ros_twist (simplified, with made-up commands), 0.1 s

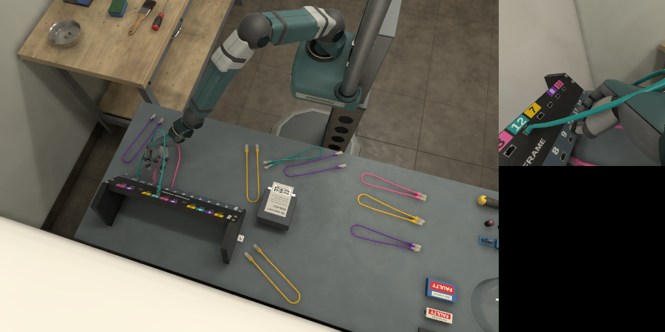R 527 612 963, -4 82 -57, 100 3 -3, 13, tips 15 27 124, 15 67 126, 6 43 74. Base. Camera 13 930 2090, 16 -35 -93, -95 -29 -5

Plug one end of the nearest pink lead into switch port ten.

twist: {linear: {x: 0.000, y: 0.000, z: 0.000}, angular: {x: 0.00, y: 0.00, z: 0.00}}
gripper: {position: 0.013}
thumb: {thumb_x: 0.000, thumb_y: 0.000, thumb_z: 0.000}
index: {index_x: 0.000, index_y: 0.000, index_z: 0.000}
middle: {middle_x: 0.000, middle_y: 0.000, middle_z: 0.000}
cmd_vel: {linear: {x: 0.000, y: 0.000}, angular: {z: 0.00}}
